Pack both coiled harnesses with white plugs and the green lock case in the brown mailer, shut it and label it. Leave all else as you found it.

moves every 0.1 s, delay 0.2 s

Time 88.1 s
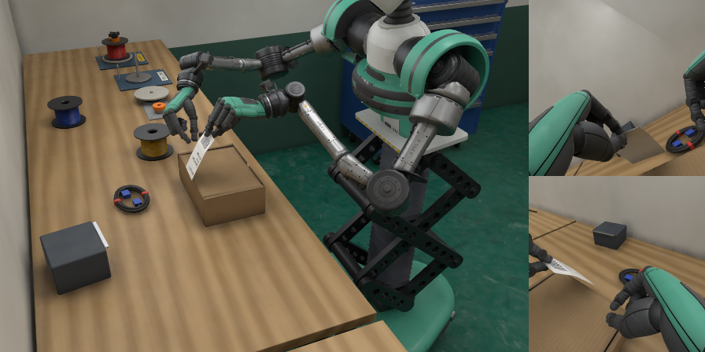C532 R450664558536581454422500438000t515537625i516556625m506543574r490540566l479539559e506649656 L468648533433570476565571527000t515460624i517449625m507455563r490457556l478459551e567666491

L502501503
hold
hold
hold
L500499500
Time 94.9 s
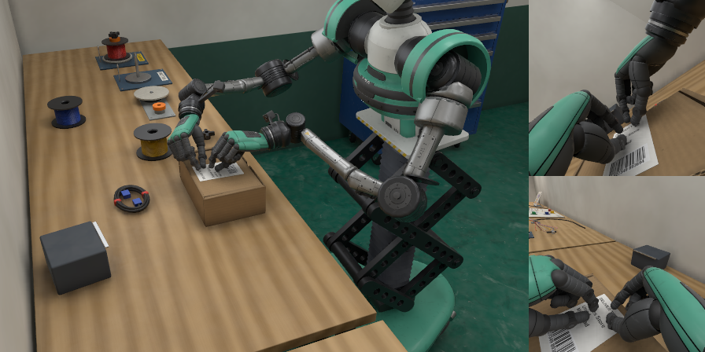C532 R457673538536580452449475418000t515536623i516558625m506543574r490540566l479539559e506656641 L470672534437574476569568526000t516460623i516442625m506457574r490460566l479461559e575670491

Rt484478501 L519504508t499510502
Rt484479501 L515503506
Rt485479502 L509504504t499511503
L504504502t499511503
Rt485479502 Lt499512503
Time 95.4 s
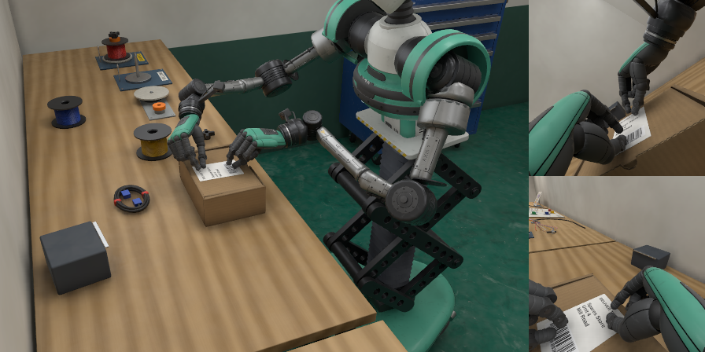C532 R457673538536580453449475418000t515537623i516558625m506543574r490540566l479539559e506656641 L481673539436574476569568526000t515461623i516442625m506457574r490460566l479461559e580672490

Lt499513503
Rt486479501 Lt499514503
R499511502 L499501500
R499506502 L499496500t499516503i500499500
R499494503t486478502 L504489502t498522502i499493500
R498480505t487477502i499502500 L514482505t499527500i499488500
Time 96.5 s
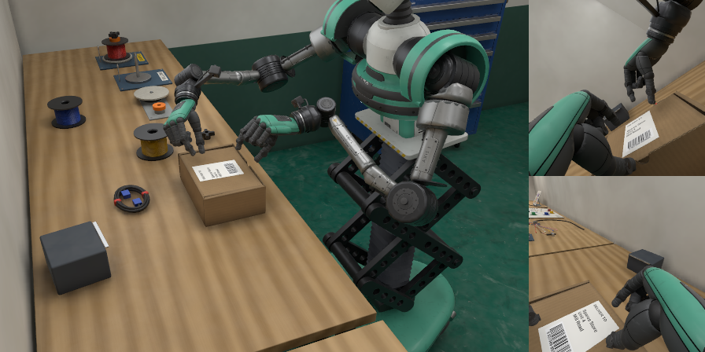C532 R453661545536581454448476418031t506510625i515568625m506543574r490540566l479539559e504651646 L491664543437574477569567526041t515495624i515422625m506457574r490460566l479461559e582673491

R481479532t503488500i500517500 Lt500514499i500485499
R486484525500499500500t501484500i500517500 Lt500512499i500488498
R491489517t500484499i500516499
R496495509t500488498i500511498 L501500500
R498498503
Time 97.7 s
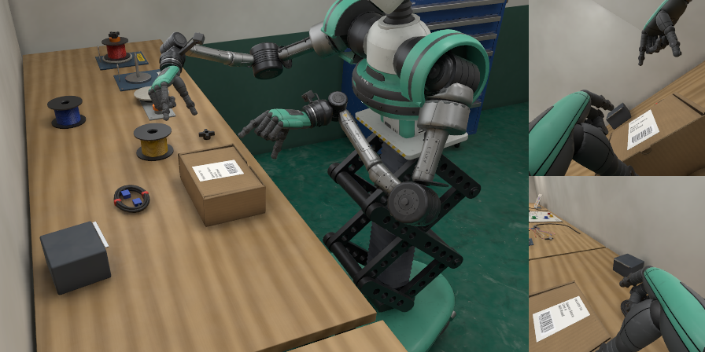C532 R444649562536581454449476418071t515488623i515604624m506543574r490540566l479539559e502645650 L495662544437574476569567526071t515512623i515395624m506457574r490460566l479461559e582673492

hold
hold
hold
hold
hold
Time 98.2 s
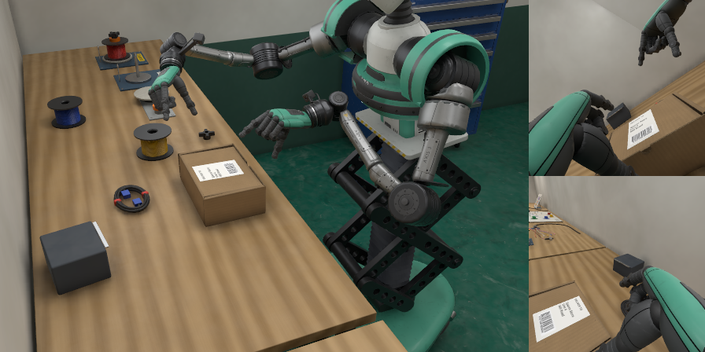C532 R444649562536581454449476418071t515488623i515604624m506543574r490540566l479539559e502645650 L496662544437574476569567526071t515512623i515395624m506457574r490460566l479461559e583674492

hold
hold
hold
hold
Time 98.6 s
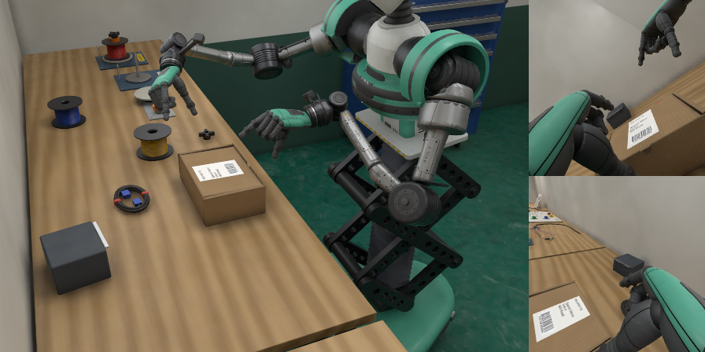C532 R444649562536581454449476418071t515488623i515604624m506543574r490540566l479539559e502645650 L496662544437574476569567526071t515512623i515395624m506457574r490460566l479461559e583674492

hold
hold
hold
hold
hold
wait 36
done
